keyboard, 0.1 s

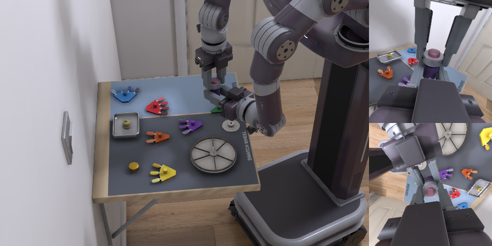R 48 1068 1259, 0 100 1, -84 1 -54, 36. L 45 1109 1263, -66 14 73, 74 0 67, 33. Base. Camera 1244, -2 70 71, 100 3 0

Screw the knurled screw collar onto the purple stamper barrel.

R> e11 x10 L> x33
